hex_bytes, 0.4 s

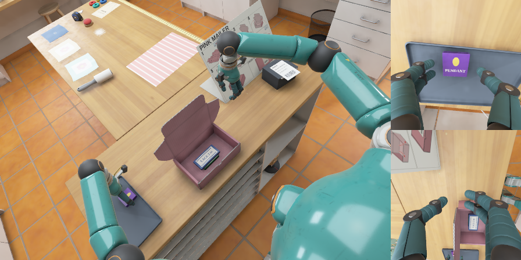R 12 672 618, -5 100 7, 68 9 -73, 32, tips 0 -25 145, 12 25 147, -12 24 147. L -430 813 273, 0 100 -2, 76 -1 -65, 80, tips 0 49 146, 12 -48 147, -12 -48 147. Base. Camera 1697, -15 82 55, 98 18 0

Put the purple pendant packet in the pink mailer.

800800800800800800BED8008008008008008008008008008017F88EB8008008005C18008008008007F2800800800800800800800
